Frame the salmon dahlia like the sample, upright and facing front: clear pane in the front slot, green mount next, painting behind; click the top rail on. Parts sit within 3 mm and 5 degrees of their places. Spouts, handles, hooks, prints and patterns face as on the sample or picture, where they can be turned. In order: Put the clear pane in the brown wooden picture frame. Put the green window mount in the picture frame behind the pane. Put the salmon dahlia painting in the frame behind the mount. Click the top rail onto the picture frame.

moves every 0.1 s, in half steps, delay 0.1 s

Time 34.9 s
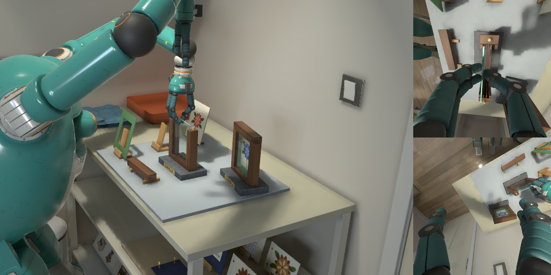C520 R490567586501600500489500599126t500425646i512574647m488574647e465544525 L486633653494600496587507549000t500510646i512492647m488493648e439567709

L490474508499500502500t500507499i500492499m500491499
L471464521497500503500t500511500i500488500m500488500
L451460536497500505500m500490500
L430472552495500509500
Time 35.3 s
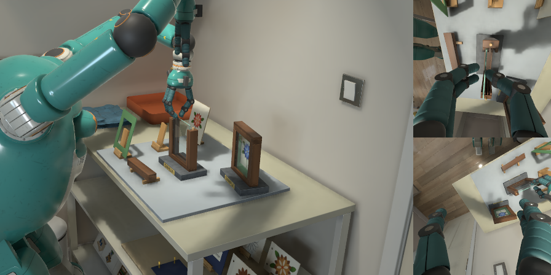C520 R490567586500600500489500599126t500425646i512574647m488574647e465544525 L484629654493600495587508549010t500514645i512487646m488487646e436566711

L418490559495500511500
L413500562494500513500
L413502563494500513500
L414502564497498512500
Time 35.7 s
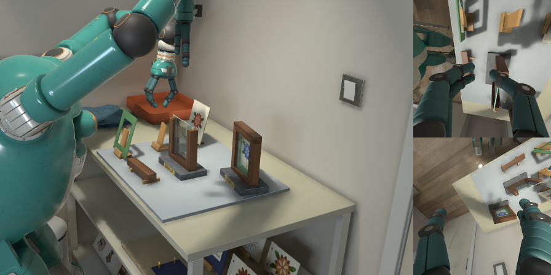C520 R490567586500600500489500599126t500425646i512574647m488574647e465544525 L466624667486599491586517549026t500522645i512479647m488479647e418567722

L415504562497498512500
L423518554495500511500
L437534543495500509500
L460538525498500506500
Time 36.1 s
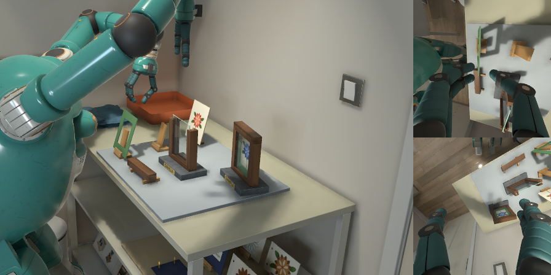C520 R490567586501600500489500599126t500425646i512574647m488574647e465544525 L447626680479597487584525549026t500522645i512479647m488479647e398570728

L481532507
L494518500
L498508499
hold
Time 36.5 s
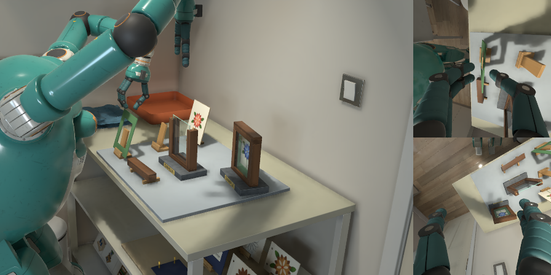C520 R490567586500600500489500599126t500425646i512574647m488574647e465544525 L441633683476596486583528549026t500522645i512479647m488479647e391572729

hold
hold
L502510501497500503500t500496500i500505500m500504500
L504524501496500507500t500495500m500505500
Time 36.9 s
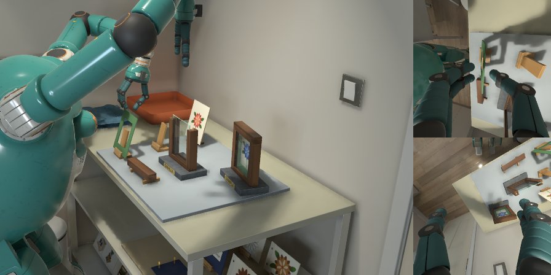C520 R490567586501600500489500599126t500425646i512574647m488574647e465544525 L441633683476596486583528549026t500522645i512479647m488479647e391572729

L500530500t500495500i500506500m500505500
L495528497t500495500i500506500m500505500
L495518497t500495500i500506500m500505500
Lt500495500i500506500m500505500
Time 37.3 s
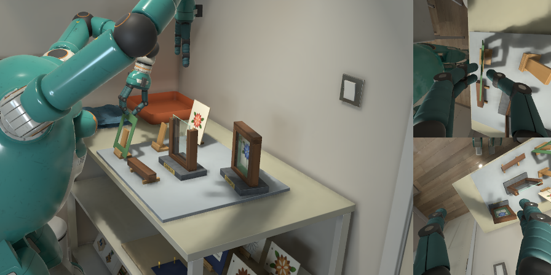C520 R490567586501600500489500599126t500425646i512574647m488574647e465544525 L441639683473595484582531548013t500515645i512486647m488485647e393573729

L500500500t500495500i500506500m500505500
Lt500495500i500506500m500505500
Lt500495500i500506500m500505500
Lt500495500i500501499m500506500
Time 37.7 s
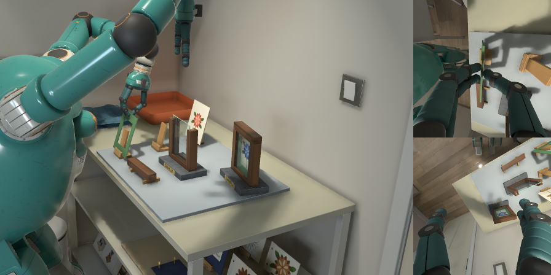C520 R490567586501600500489500599126t500425646i512574647m488574647e465544525 L441640683473595484582531548002t500510645i512491647m488490647e393573729

Lt500496498i500505497m500503498
Lt500487493i500512494m500510495
Lt500479487i500519491m500516491
Lt500478486i500520490m500518491
Lt500478487
hold
L500498500
L503484503
